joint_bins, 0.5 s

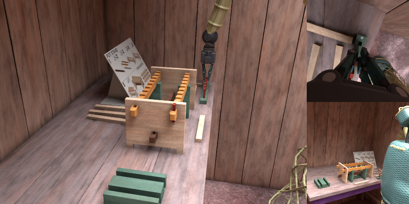R joints 135 33 -22 110 -19 -18 73, 560 -592 73, 0 0 -100, -100 6 0, 9. Torso joints 726. Base. Camera 611 1066 621, 14 -91 -40, -99 -16 0

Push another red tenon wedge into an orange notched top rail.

143 126 124 133 121 119 133 0 128 128 128 128
